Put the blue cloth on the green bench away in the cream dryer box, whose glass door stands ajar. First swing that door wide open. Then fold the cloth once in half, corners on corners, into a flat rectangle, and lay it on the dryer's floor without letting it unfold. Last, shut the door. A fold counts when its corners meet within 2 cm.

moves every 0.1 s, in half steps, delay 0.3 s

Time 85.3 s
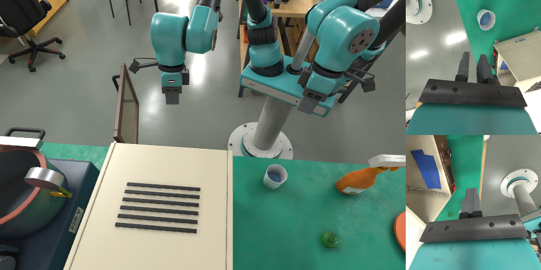C556 R481619360493597477496522597000 L572609347492598485452483414018

R521542456487534497500
R511548444483526501500
R499552433480518504500
R486548431477512506500
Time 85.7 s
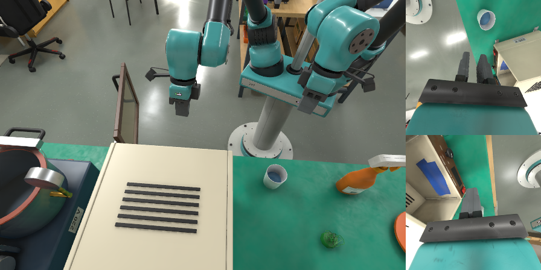C556 R487626353491596474523528593000 L572609347492598485452483414018

R481546433478508508500
R481546433478504508500
R479542434478504511500
R476540437479504509500
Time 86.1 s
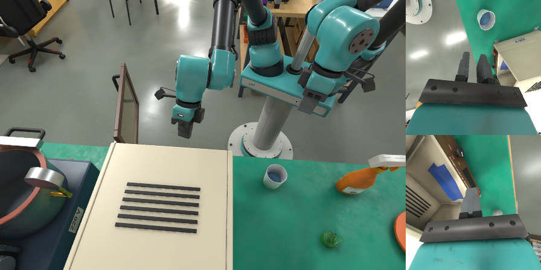C556 R487637339484591461534542584000 L572609348492598485452483414018

R479536440481502508500
R480526444484500508500
R478522448485500507500
R476520450487500506500
